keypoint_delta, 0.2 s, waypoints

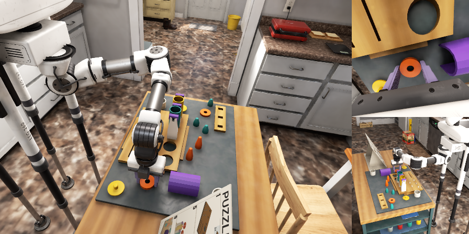R -53 647 403, 0 100 -1, 98 0 -18, 51. Base. Camera 672, 4 66 75, 100 -7 0

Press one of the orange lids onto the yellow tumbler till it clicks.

R500480501510500497491500500
